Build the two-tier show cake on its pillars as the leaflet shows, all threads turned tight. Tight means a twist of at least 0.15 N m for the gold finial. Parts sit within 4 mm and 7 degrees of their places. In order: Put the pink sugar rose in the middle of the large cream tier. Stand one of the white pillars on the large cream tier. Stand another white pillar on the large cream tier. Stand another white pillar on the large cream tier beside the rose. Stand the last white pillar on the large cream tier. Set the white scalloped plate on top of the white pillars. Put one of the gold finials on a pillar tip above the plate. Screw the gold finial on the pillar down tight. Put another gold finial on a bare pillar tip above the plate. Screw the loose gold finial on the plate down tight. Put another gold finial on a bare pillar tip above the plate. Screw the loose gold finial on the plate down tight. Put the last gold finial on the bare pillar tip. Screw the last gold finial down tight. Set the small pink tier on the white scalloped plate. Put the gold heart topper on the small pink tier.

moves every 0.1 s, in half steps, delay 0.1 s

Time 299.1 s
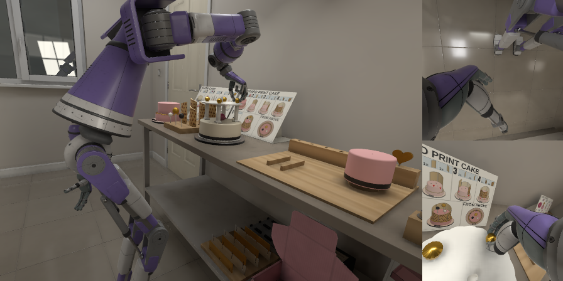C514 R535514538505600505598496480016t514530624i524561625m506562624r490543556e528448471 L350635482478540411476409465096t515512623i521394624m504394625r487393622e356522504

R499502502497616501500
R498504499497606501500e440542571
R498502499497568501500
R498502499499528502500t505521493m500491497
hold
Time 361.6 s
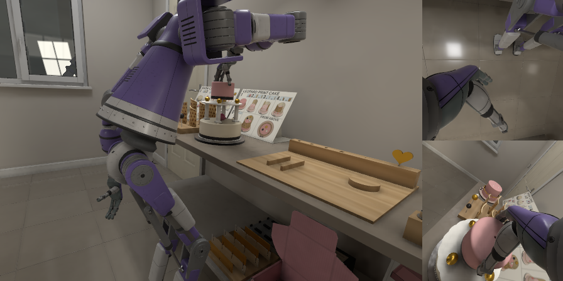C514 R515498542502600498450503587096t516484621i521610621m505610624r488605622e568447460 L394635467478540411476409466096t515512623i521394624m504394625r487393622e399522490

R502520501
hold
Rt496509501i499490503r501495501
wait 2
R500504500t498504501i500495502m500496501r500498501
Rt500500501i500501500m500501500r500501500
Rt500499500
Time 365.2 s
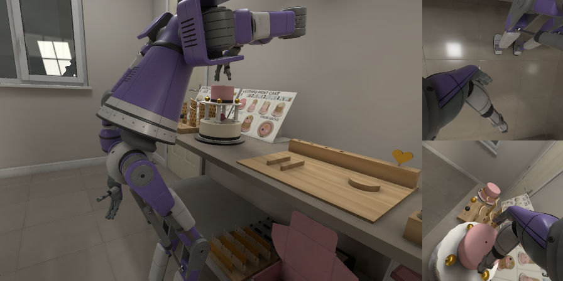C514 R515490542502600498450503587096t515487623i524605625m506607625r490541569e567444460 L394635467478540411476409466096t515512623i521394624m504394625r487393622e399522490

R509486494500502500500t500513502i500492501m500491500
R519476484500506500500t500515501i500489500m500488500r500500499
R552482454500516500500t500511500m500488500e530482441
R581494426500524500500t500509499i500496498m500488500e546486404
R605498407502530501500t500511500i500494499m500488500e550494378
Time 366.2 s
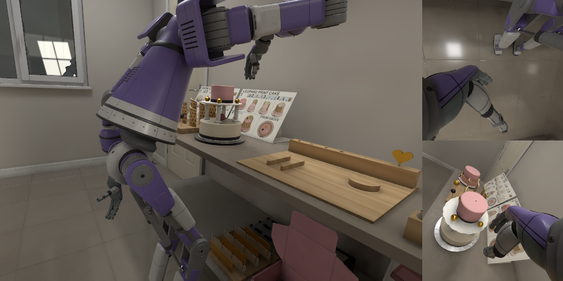C514 R549487512501600499484501599042t515519625i524578625m506575626r490540566e580443419 L394635467478540411476409466096t515512623i521394624m504394625r487393622e399522490

R611502401500532500500t500502500i500495500m500496500e485520380
R608500402499532502500t500503499i500498499m500496499
R611498401498534499500t500501500i500498500m500498500
R611502401498534499500t500504499i500498500m500498499
R609502403500532500500t500509498i500496499m500495498r500500497
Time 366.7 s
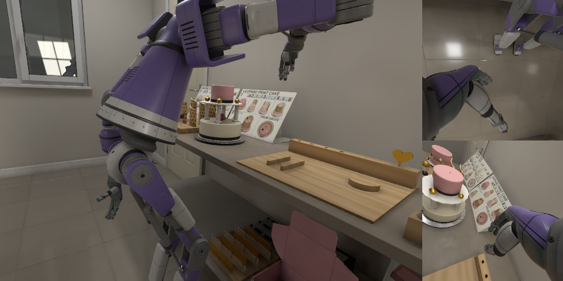C514 R581487483500600499517501598030t515524624i524570625m506569625r490540566e574451384 L394635467478540411476409466096t515512623i521394624m504394625r487393622e399522490

R612500400500534500500t500499500i500499500m500501500r500501500e467518432
R611498401498534499500m500502501r500500501e469510448
R609498403498532499500i500502501e475510461
R609500403500532500500e480510468
R609502403500534500500
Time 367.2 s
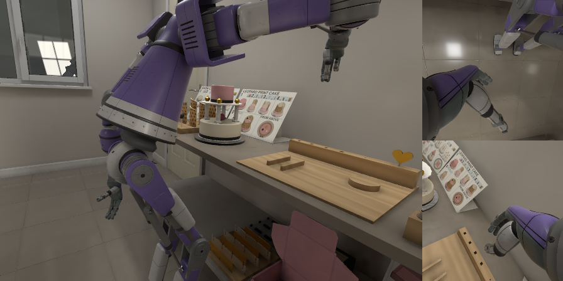C514 R608487459499600499544501590029t515525624i524569625m506569625r490540566e567454372 L394635467478540411475409465096t515512623i521394624m504394625r487393622e399522490

R612500400499534497500
R609502403499534497500
R608508405499534497500
R606518405498532499500
R588540423498526499500
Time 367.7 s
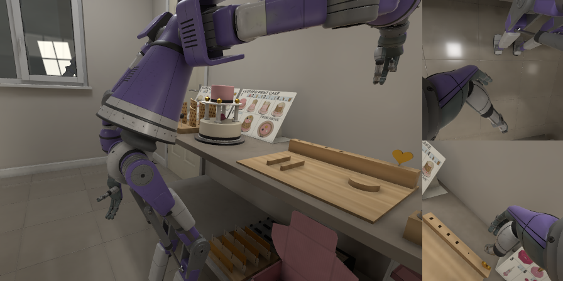C514 R637488432499600500569501572030t515524624i524569626m506569625r490540566e566456369 L394635467478540411476409466096t515512623i521394624m504394625r487393622e399522490

R568564443499520497500e510508511
R545584465499514497500e506510506
R526590481501508498500
R511598493
R504600498
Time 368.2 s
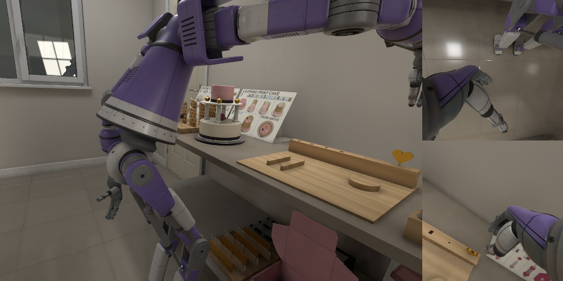C514 R653508417499600500581501559030t515524624i524569626m506569625r490540566e568460372 L394635467478540411476409466096t515512623i521394624m504394625r487393622e399522490

R501602503
R499596502
R500580500
R500558500
R500530500
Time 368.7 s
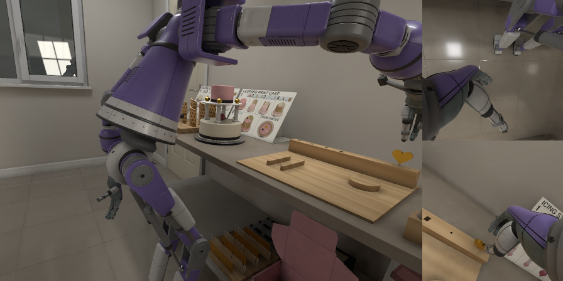C514 R654531417499600500580500559030t515524624i524569626m506569625r490540566e569466374 L394635467478540411476409466096t515512623i521394624m504394625r487393622e399522490

hold
R500500500
hold
R500502500
R500514500
R498528499
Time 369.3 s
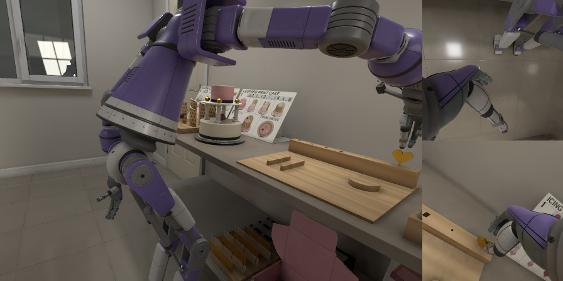C514 R654535417500600500580500559030t515524624i524569626m506569625r490540566e570467374 L394635467478540411476409466096t515512623i521394624m504394625r487393622e399522490

R498536499
R498534499
R500528500
R499522502
R500512500
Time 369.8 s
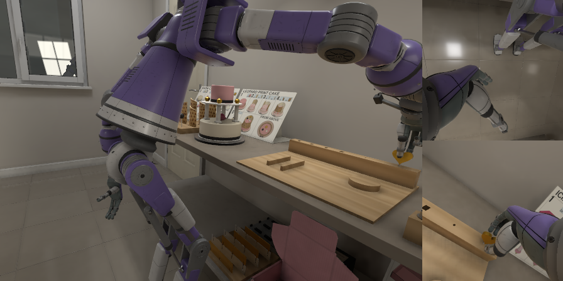C514 R653543417499600500580500559030t515524624i524569626m506569625r490540566e570471376 L394635467478540411476409466096t515512623i521394624m504394625r487393622e399522490

hold
hold
hold
Rt500505500i500494500m500495500
hold
Ri500494500m500495500
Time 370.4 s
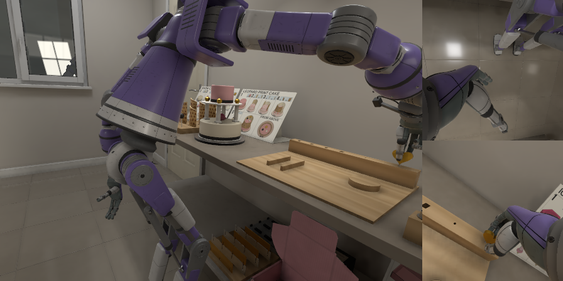C514 R653544417500600500580500559025t515526624i524566626m506567625r490540566e570471376 L394635467478540411476409466096t515512623i521394624m504394625r487393622e399522490

Rt500504500i500494500m500495500
Ri500494500m500495500
Rt500503500i500494500m500495500
Rt500504500i500494500m500495500
Ri500494500m500495500
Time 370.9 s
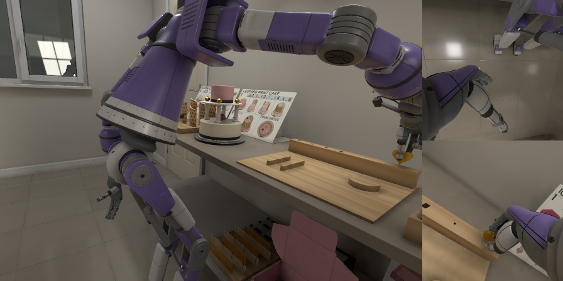C514 R653544417500600500580500559010t516532624i524557626m506558625r490540566e570471376 L394635467478540411476409466096t515512623i521394624m504394625r487393622e399522490

Rt499504500i500494499m500495500
Rt499504500i500498499m500495500
Rt500502499i499497499m500499499
Rt501506498i499495499m500497498r500500498
Rt501510497i498493498m499495497r500500497
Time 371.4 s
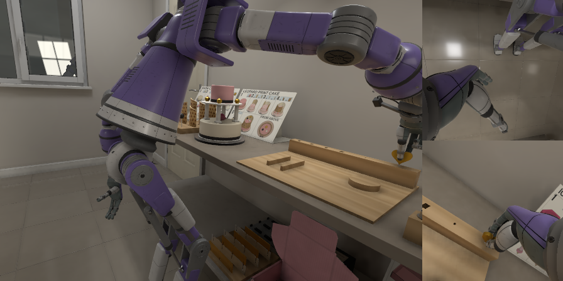C514 R653544417500600500580500559005t515534624i524554626m507556626r490540566e570471376 L394635467478540411476409466096t515512623i521394624m504394625r487393622e399522490

Rt501511496i498493497m499494497r500500497
R498490499t501512496i498493497m499493497r500500497e499488497
R498470499r500500497
R500450500t501511497m500494497r500500497
R499438502r500500497
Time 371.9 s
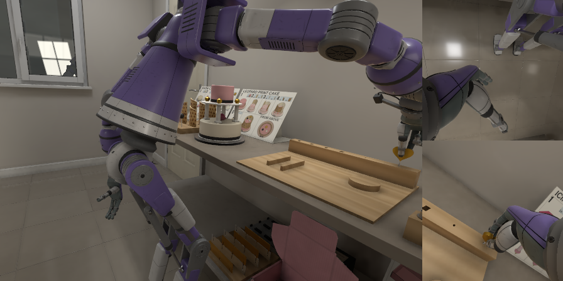C514 R653540417500600500580500559003t515535624i524553626m506555625r490540561e570469376 L394635467478540411476409466096t515512623i521394624m504394625r487393622e399522490

R499428502
R500418500r500501497
R502406501
R500400500
R499394502r500501499
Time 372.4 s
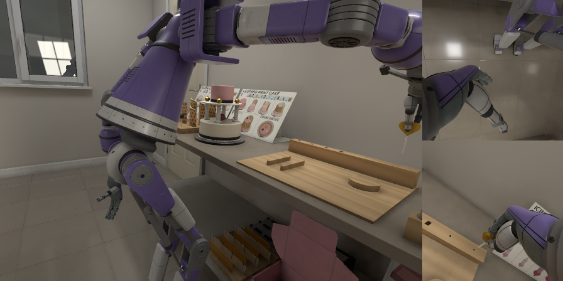C514 R653518417500600500581500559004t515535624i524553626m506554625r490541557e568463372 L394635467478540411476409466096t515512623i521394624m504394625r487393622e399522490

R499394502e500466500
R502392501e502466508
R502390501r500501499
R499396502
R499396502
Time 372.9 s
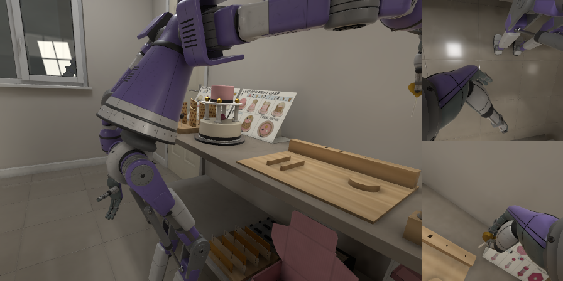C514 R653487417500600500581500559004t515535624i524553626m506554625r490543556e569454373 L394635467478540411476409466096t515512623i521394624m504394625r487393622e399522490

R500408500
R500430500
R500458500
R500482500
hold
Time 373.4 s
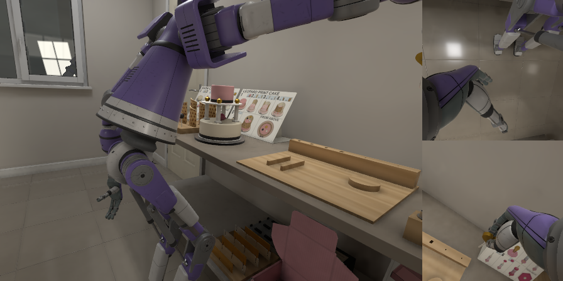C514 R653471417500600500581500559004t515535624i524553626m506554625r490543556e570449378 L394635467478540411476409466096t515512623i521394624m504394625r487393622e399522490

Rt502512497
hold
B497502500
B487508500
R497498501 B474516500
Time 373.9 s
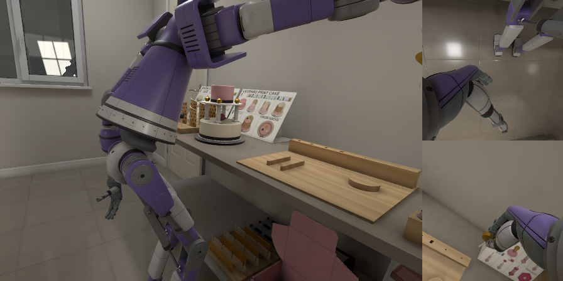C514 R653472417499600500581500559003t515535625i524553626m506554625r490543556e570449378 L393635467478540411476409466096t515512623i521394624m504394625r487393622e398522490

B463523500
B455528500
B450531500
B453530500
B457527500
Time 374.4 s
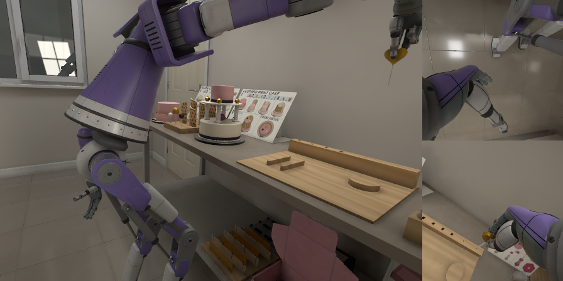C514 R626471416500600500581500559003t515535625i524553626m506554625r490543556e547449377 L367635466478540411475409466096t515512623i521394624m504394625r487393622e375522489

B467521500
B481512500
hold
hold
hold
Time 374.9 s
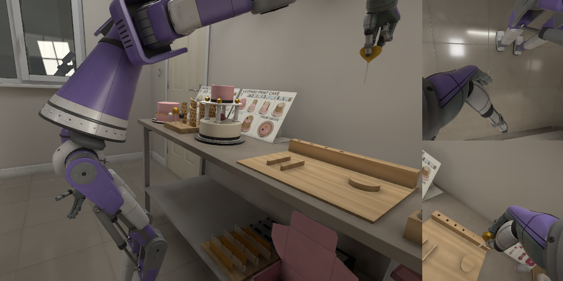C514 R612471416500600500581500559003t515535625i524553626m506554625r490543556e529449376 L352635466478540411475409465096t515512623i521394624m504394625r487393622e358522488

hold
hold
hold
hold
hold
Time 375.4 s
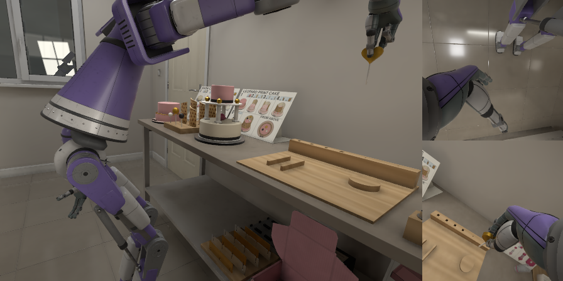C514 R612471416500600500581500559003t515535625i524553626m506554625r490543556e530449376 L353635466478540411476409466096t515512623i521394624m504394625r487393622e358522488

hold
R485500517
R471500539
R455500561
R444500576500502500500
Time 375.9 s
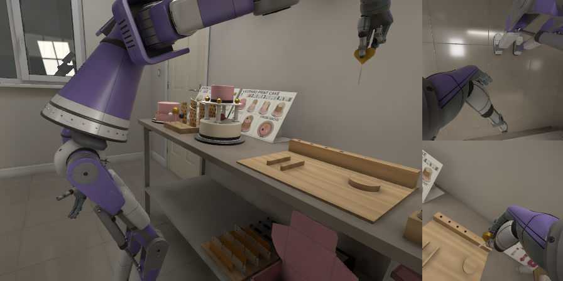C514 R607471423500600500581500559003t515535625i524553626m506554625r490543556e529450374 L353635466478540411476409465096t515512623i521394624m504394625r487393622e358522488

R437500583
R432500587
R434500588t502513496m499495498e504492509
R436500585e508486517
R436500585500502500500e511484523
